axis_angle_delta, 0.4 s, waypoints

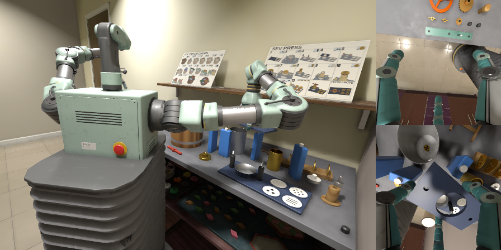R 271 -528 999, 0 0 -100, -67 -74 0, 102, tips 0 -59 147, 51 31 147, -50 30 147. L 559 291 1095, 0 0 -100, 0 -100 0, 142, tips 0 82 147, 71 -41 147, -71 -41 147. Base. Camera -539 -323 1213, 95 10 -28, 11 -99 4

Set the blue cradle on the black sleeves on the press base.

right position: -1.4 -0.1 -0.7; rotation: 0.00 0.01 -1.00 20.2; gripper: 8.7; thumb: 0.2 0.7 0.0; index: -3.3 -0.8 -0.4; middle: 3.0 -0.8 -0.4
left position: 0.0 0.0 0.0
base: 0.0 0.0 0.0
